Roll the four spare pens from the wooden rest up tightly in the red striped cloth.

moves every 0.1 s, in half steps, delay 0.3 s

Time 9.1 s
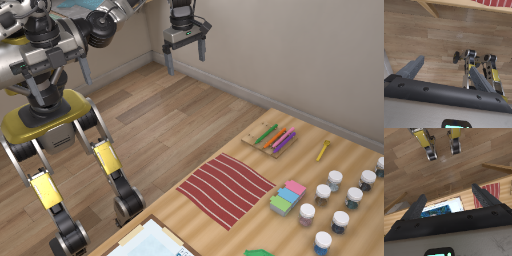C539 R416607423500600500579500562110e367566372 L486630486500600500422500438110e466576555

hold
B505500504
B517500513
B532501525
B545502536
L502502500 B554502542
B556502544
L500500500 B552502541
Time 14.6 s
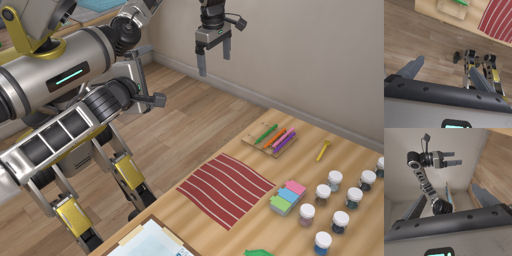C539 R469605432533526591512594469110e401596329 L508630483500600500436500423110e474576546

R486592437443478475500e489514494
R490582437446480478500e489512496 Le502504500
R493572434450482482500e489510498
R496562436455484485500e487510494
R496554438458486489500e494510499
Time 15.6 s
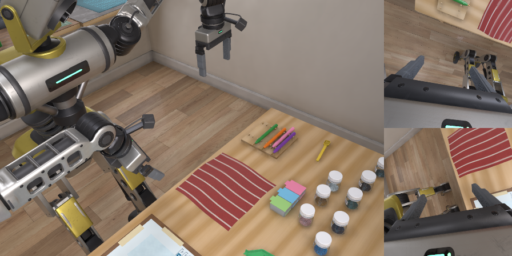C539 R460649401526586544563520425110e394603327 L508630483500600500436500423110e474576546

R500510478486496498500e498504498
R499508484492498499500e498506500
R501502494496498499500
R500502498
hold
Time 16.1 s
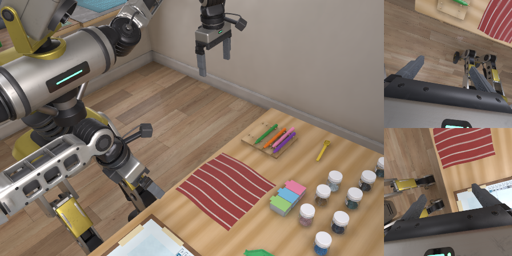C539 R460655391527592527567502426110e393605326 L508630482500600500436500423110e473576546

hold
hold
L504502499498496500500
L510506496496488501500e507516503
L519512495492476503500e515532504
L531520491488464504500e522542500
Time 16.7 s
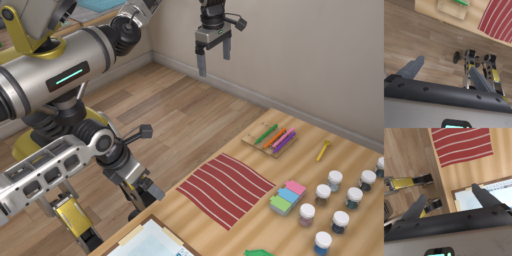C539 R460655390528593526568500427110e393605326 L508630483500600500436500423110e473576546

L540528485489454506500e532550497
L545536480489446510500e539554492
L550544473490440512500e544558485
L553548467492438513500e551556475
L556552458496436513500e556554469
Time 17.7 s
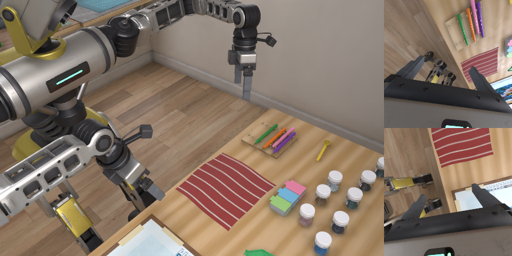C539 R460655390528593526568500427110e393605326 L528648470492599485516486402110e492599538

L541520467515460493500e538496449
L536512474513466492500e530490459
L527506481511474492500
L518502489507484495500
L508502497504492497500
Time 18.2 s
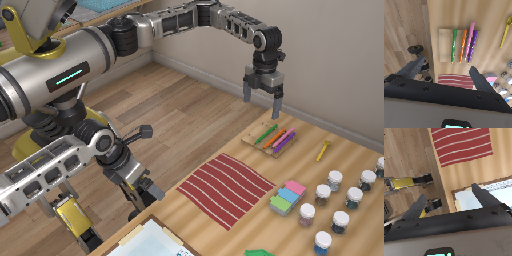C539 R460655390527593526568500427110e393605326 L541657459496600495560498420110e505602523

hold
L500500500
hold
hold
R500500500500502500477 L500508500500500500473
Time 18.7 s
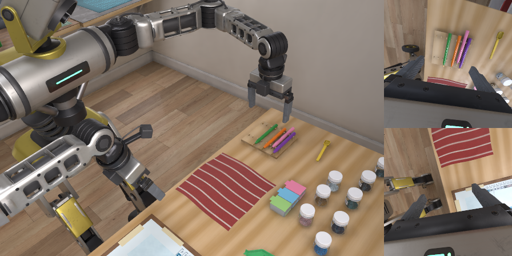C539 R460655390528593526568500427110e393605326 L545658456500600500570500429110e508601518

R500500500500502500460 L500516500500500500460
R498500500500500500461 L500522500500502500460
R498500500500500500469 L498524500500502500460
L498534500500500500460
R500500500500500500478 L500544500498500500480
L500548500
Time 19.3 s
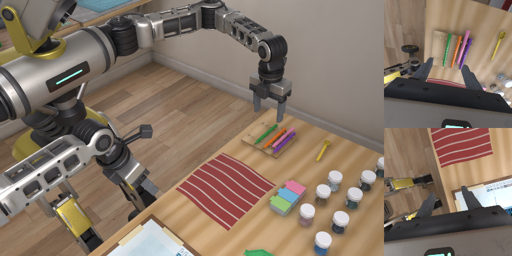C539 R460655390528593525568500426064e393605326 L545661456500600500570500429070e508602517

L500548500500500500500
L500530500
L500510500
hold
hold
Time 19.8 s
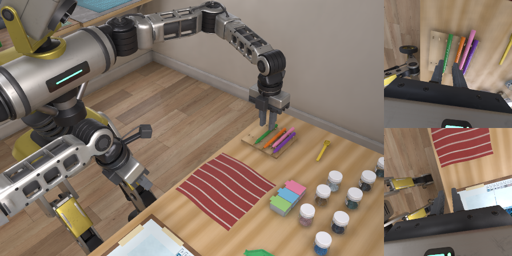C539 R460655390528593525568500426019e393605326 L545672456500600500570500428022e508605517

L499514506500498500500
L498528511e499496504
L499532508500498500500
L501524504
L498518502
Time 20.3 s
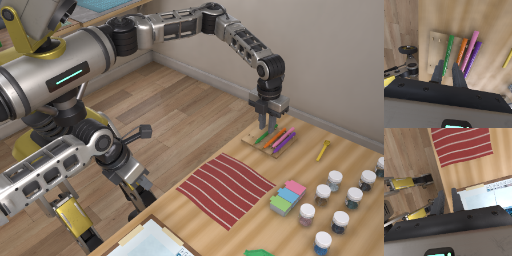C539 R460655390528593525568500426019e393605326 L544675457500600500570500429022e508606517

L500510500
hold
hold
L500500500500500500478
hold
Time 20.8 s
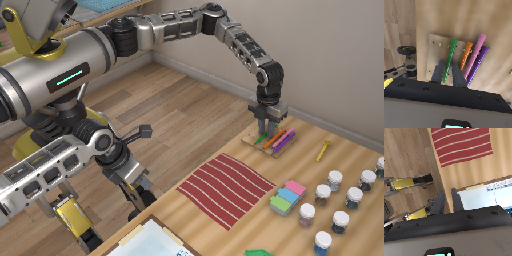C539 R460655390528593525568500426019e393606326 L545680458500600500571500429022e508606517

L500502500
hold
hold
hold
L498480498
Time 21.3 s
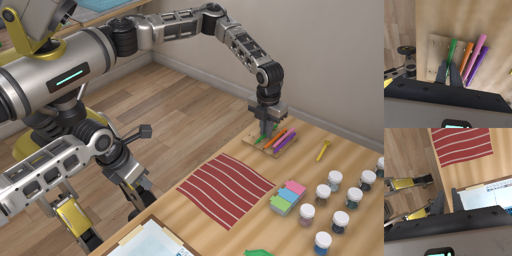C539 R460655390528593525568500426019e393606326 L545680458500600500571500429010e508606517

L492462491
L476462465
L454480441
L443490422500502500500
L438496417500504500500
L437500415
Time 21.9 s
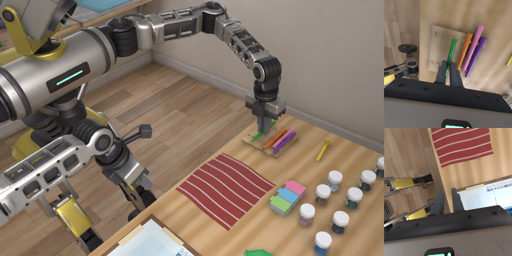C539 R460655390528593525568500426019e393606326 L541674453500600500571500429010e508605517

L435502415
L436500417500502500500
L436500417e517502428
L437500415498502500500
L440502419498504500500
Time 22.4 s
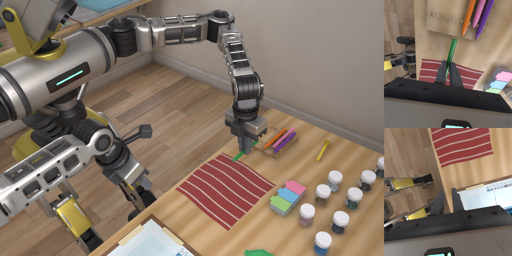C539 R460655390528593525568500426019e393606326 L523674431500600500569500428010e513607503

L453518439
L469530458
L485536480
L495534493
L500524500
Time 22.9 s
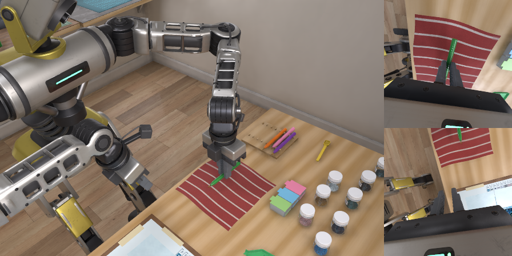C539 R460655390528593525568500426019e393605326 L508676412500600500568500426010e516609484

L500512502500500500510
L502504500500500500505
hold
L500500500
hold
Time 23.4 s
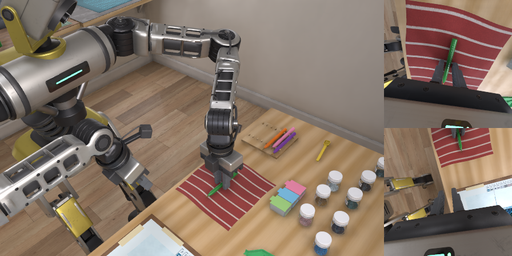C539 R460655390528593525568500426019e393605326 L507682410500600500568500426020e515613480

hold
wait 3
L500480500
L503462504
L519454515e505470515
L536462533
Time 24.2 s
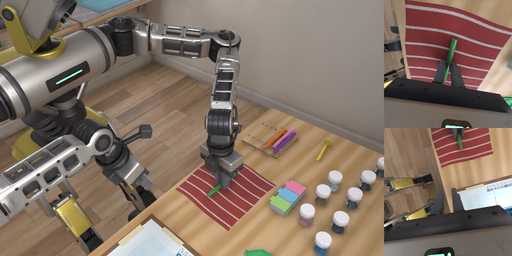C539 R460655390528593525568500426019e393605326 L507682410500600500568500426015e515613480

L557478549500498500500
L571494563
L576502569
L576502569502498500507
L578502568
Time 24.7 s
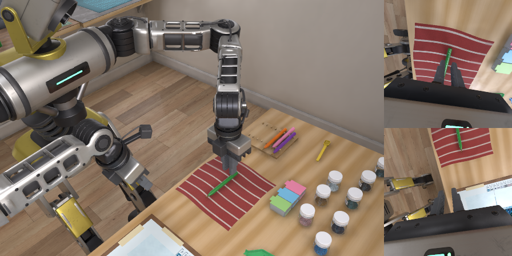C539 R460655390528593525568500426019e393606326 L514673416500600499568499427015e516608488

L578504568e490490540
L576504569500498500500
L576502567
L576502569
L574502567
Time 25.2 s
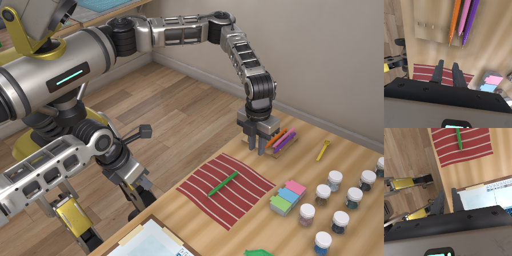C539 R460655390528593525568500426019e393606326 L536674434500600500569500427022e514607502

L564502558500498500500
L552502544
L531500525
hold
hold
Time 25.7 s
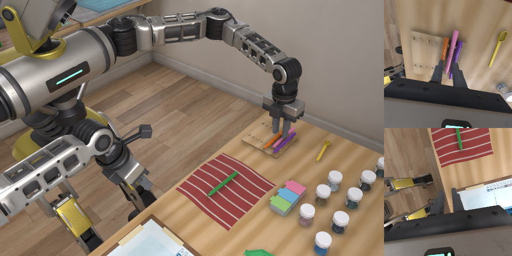C539 R460655390528593525568500426019e393606326 L555674451499600500570500428022e512607507

hold
hold
L515502516
L529504530500498500500
L534510537
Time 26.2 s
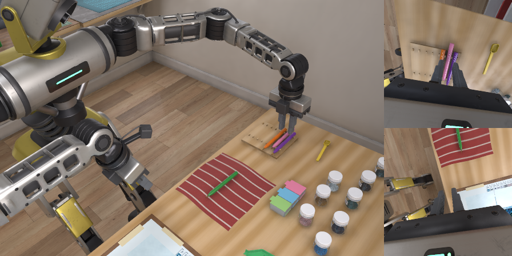C539 R460655390528593525568500426019e393606326 L559674454500600500570500429022e512607507

L532514533500498500500
L522522523e501502494
L510526509
L502520500
L500512498
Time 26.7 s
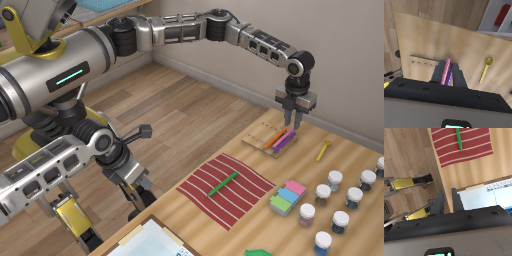C539 R460655390528593525568500426019e393606326 L566676461499600500571500430022e512608507

L500504500
hold
L500500500500500500478
hold
hold
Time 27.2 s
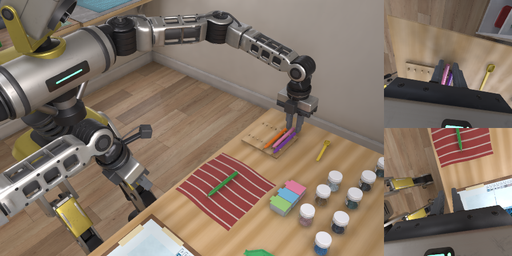C539 R460655390528593525568500426019e393605326 L567681462500600500571500430022e512609506

hold
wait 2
L498478498
L491458493
L463462472
L433480450502502500500
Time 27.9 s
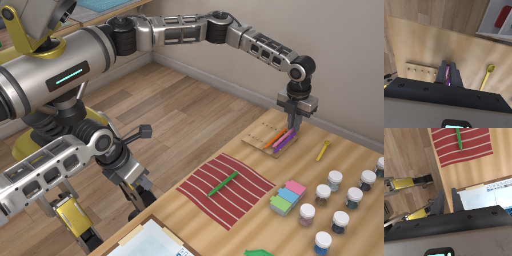C539 R460655390528593525568500426019e393605326 L567681462500600500571500430010e512609506

L417494437
L412498433500502500500e499494504
L410502434e503494493
L410500434498502502500
L410500434
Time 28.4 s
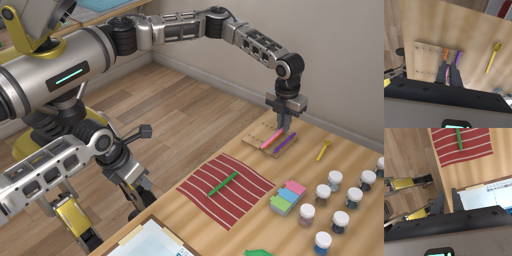C539 R460655390528593525568500426019e393605326 L555674453501600501570500429010e511606509

L410500434500504502500
L412500433
L414504435500502500500
L431516449e511504456
L451530463500502500500e507510468
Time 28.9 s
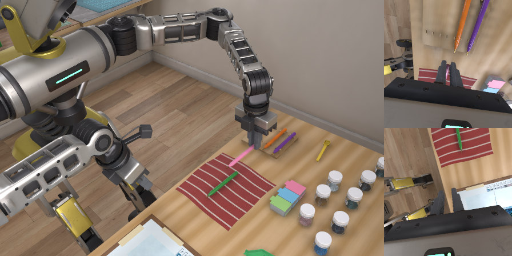C539 R460655390528593525568500426019e393605326 L530674436500600500569500428010e513607505

L474536480e503516479
L491534493
L500524500
L502512500498500500510
L500506500500500500505
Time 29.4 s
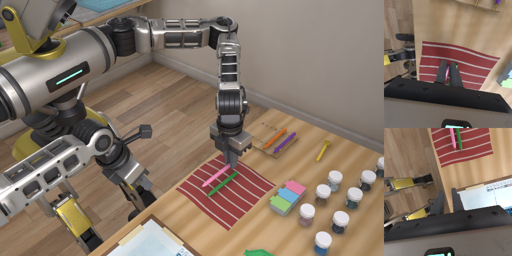C539 R460655390528593525568500426019e393606326 L514679424500600501568500426010e515610494

L500502502500500500500
hold
hold
hold
hold
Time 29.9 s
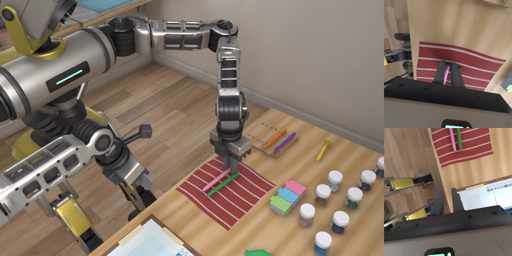C539 R460655390528593525568500426019e393606326 L514683424500600500568500427015e515611494

hold
L500480500
L504460501
L524454512
L547462525500498500500
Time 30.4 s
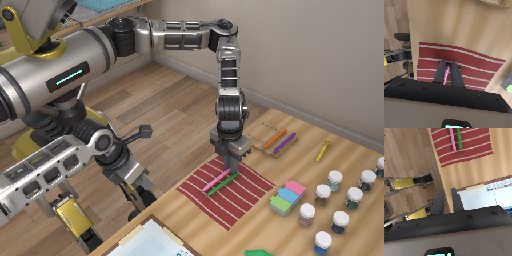C539 R460655390528593525568500426019e393606326 L514682424500600500568500426015e515611494

L569480539
L584496545500498500507
L591504550500496500500e494490525
L592504552500496500500
L593502550
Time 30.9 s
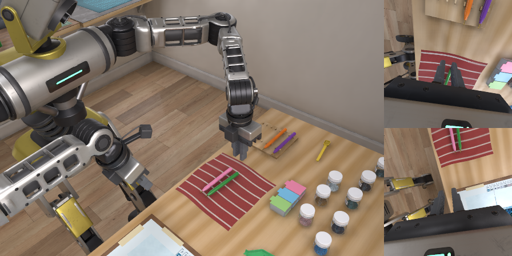C539 R460655390528593525568500426019e393606326 L523673429500600500568500427015e514607500

L589502550500498500500
L576502542500496500500
L558502533
L533502517
hold
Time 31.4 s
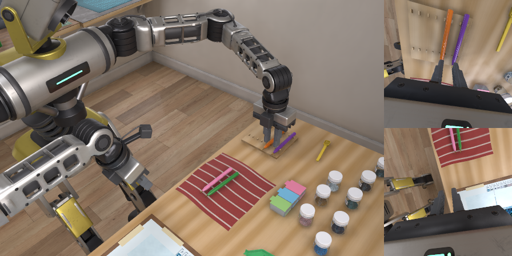C539 R460655390528593525568500426019e393606326 L548674442499600500570500429022e513607504

hold
L500500500
L500502500
L502512498500502498500
L502522498
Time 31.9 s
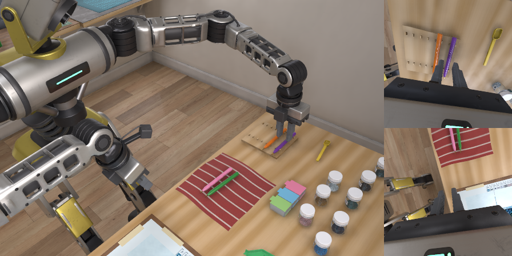C539 R460655390528593525568500426019e393606326 L556674446499600500571500430022e513607503

L502526498502502500500
L502524498
L500516498
L500508500
hold
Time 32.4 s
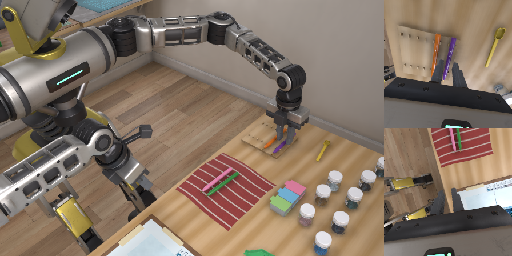C539 R460655390528593525568500426019e393606326 L557678446500600500570500429022e513608502

L500502500
L500500500498500500478
L500500500
hold
L500502500
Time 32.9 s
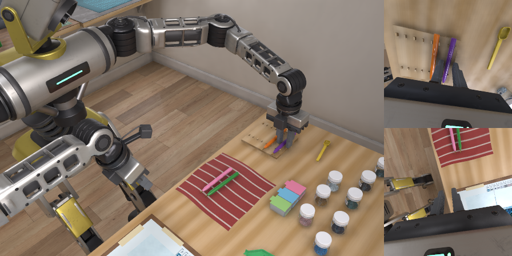C539 R460655390528593525568500426019e393606326 L557681446500600501570500429022e514609501

hold
hold
L498478498
L489460496
L460462480e498482512
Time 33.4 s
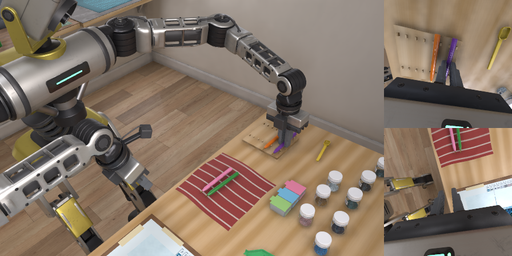C539 R460655390528593525568500426019e393606326 L557681446500600500570500429010e513609501

L427480463502502500500e498484511
L409492454
L403498453
L403500451
L403502451498502502500
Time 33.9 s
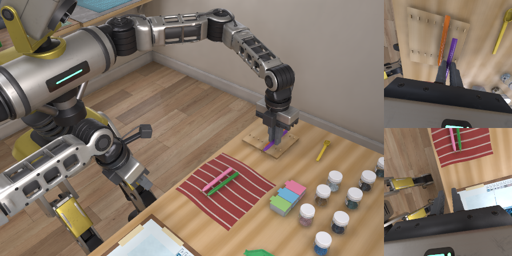C539 R460655390528593525568500426019e393605326 L546674440501600500570500428010e513606503

L403502451
L403502451500502500500e509502466
L403500451500502500500e510498452
L407502452e508506450
L425516464
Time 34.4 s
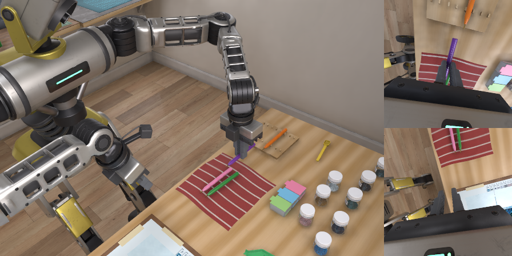C539 R460655390528593525568500426019e393606326 L519674428500600500569500428010e514608500

L449530476500502500500
L474538488
L493536495
L500524498
L500512500500500500510
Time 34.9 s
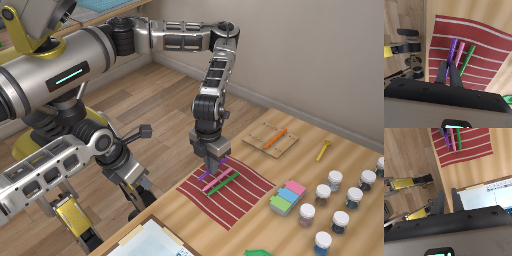C539 R460655390528593525568500426019e393605326 L500678419501600500568500426010e515610488

L500504500500500500505
hold
hold
hold
hold
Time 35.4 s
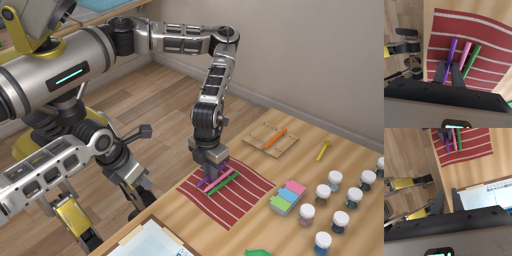C539 R460655390528593525568500426019e393605326 L499683418501600500568500426015e515613487

L502478502
L505460503
L523454516
L546462531500498500500
L569480548
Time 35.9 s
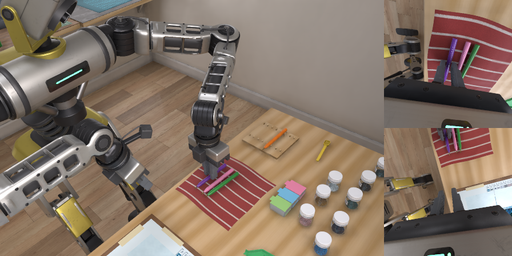C539 R460655390528593525568500426019e393605326 L500680418501600500568500426015e515612487

L582496555500498500504e490486560
L589502560e489482555
L589502562
L589502560500498500500
L589502560
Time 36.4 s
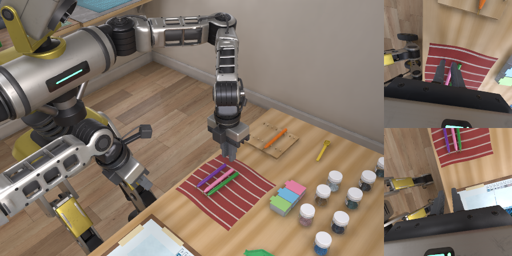C539 R460655390528593525568500426019e393605326 L516674429501600500569500427019e514608499

L589502560
L587502561500498500503
L575502552
L559502541
L532502521
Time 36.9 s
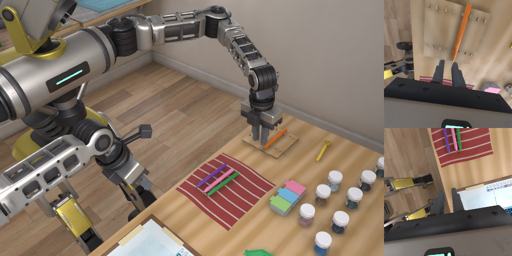C539 R460655390528593525568500426019e393606326 L540674445500600500569500428019e511606509

L511500506
hold
hold
hold
hold
hold
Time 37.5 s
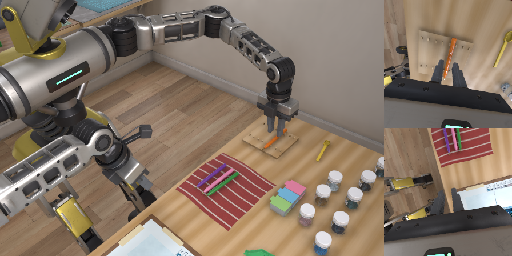C539 R460655390528593525568500426019e393606326 L551674452500600500570500429022e511606511

L500512498
L501522496
L502526498
L502524500
L502516500
L500508500
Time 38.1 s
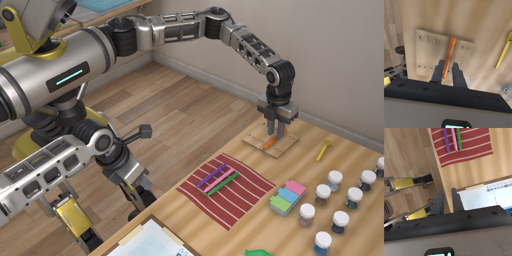C539 R460655390528593525568500426019e393606326 L551677451500600500570500428022e511607510

L498504500
hold
hold
L500500500502500500478
hold
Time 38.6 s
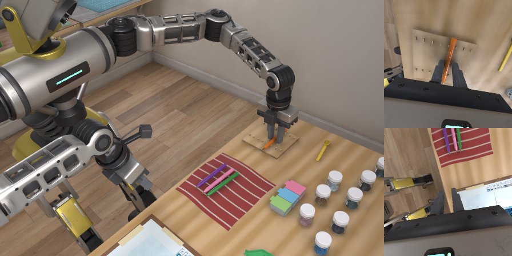C539 R460655390528593525568500426019e393606326 L551681451500600500570500429022e511608509

L502500500500500500500
hold
hold
hold
L498480498
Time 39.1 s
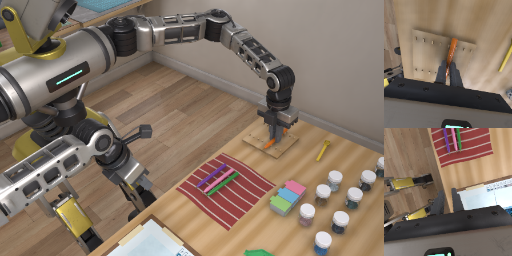C539 R460655390528593525568500426019e393606326 L551681451500600500570500429010e511608509

L489460496e501480504
L460462478
L429480463500502500500
L413494453
L406498448
L404500449
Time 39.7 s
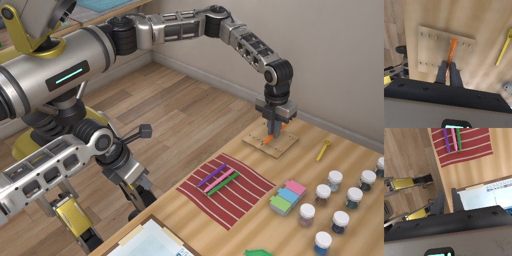C539 R460655390528593525568500426019e393605326 L547675449501600500570500429010e511605510

L404500449500502502500e510500476
L406500448
L406500448
L404502449
L409504452500502500500
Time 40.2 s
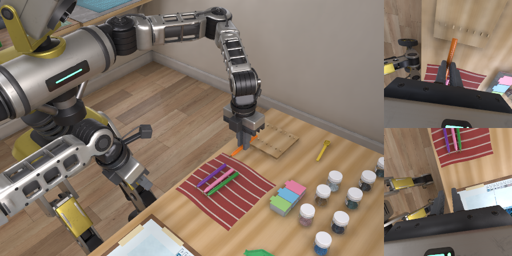C539 R460655390528593525568500426019e393605326 L522674437501600500569500428010e512606507

L429516461
L451530474e506512461
L473538486
L493534495
L500524500
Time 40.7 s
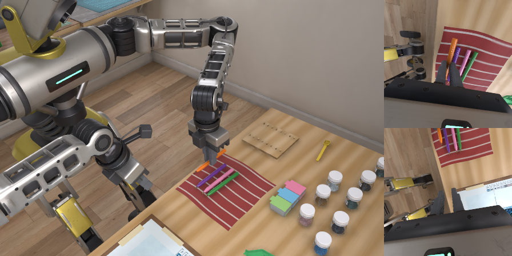C539 R460655390528593525568500426019e393605326 L498675424501600501568500427010e515610493

L502512500500500500510
L503504495500500500505
L509500492
L511500490
L510500488
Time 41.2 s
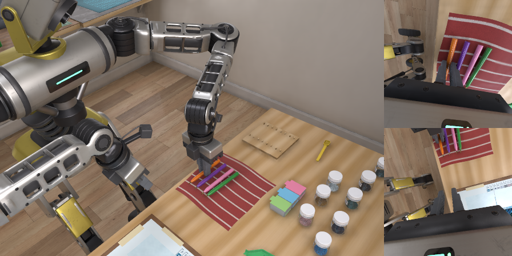C539 R460655390528593525568500426019e393606326 L495683423501600501568500427010e515613490

L510500488
L511498490
L511498490
L511500490
L507500493
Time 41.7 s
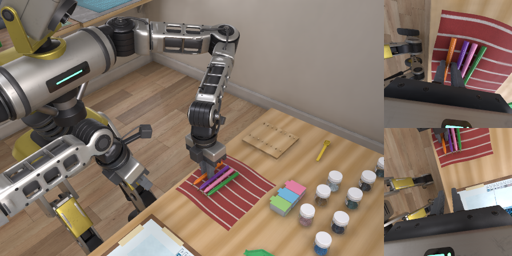C539 R460655390528593525568500426019e393606326 L497683420500600501568500427015e515613488

hold
L500500500
hold
hold
hold
